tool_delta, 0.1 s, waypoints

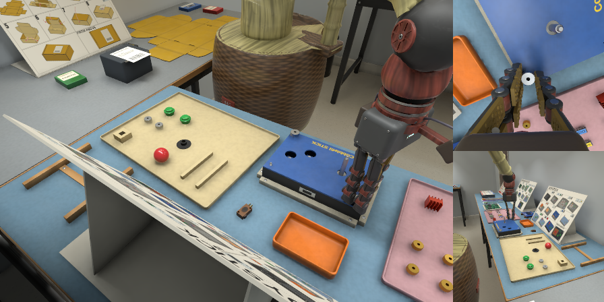R 230 395 323, 0 100 -1, 84 0 54, 17. Camera 457, -1 66 75, 100 1 0

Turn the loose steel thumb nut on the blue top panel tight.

R501500500500500514493
